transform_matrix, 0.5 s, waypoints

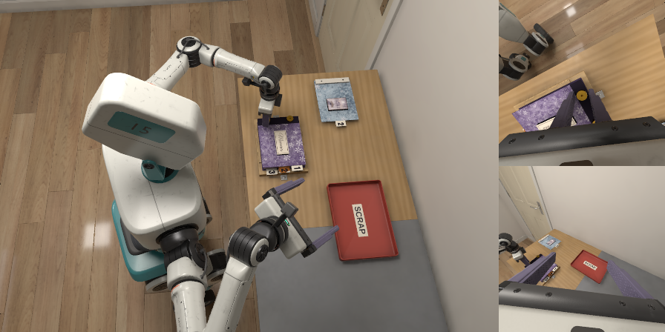R 385 -267 1273, 77 25 -58, 21 -97 -13, 128. L 488 224 864, 0 0 -100, 58 82 0, 35. Base. Camera 108 -504 2193, 17 39 -91, 93 -37 1
right matrix: 0.597 0.213 0.774 0.385 0.022 -0.968 0.250 -0.267 0.802 -0.132 -0.582 1.273; gripper: 0.128
left matrix: -0.815 0.579 0.002 0.488 0.579 0.815 -0.003 0.224 -0.004 -0.001 -1.000 0.864; gripper: 0.035
base: 0.000 0.000 0.000

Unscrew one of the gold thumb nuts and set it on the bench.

left matrix: -0.815 0.579 0.002 0.489 0.579 0.815 -0.003 0.224 -0.004 -0.001 -1.000 0.864; gripper: 0.000
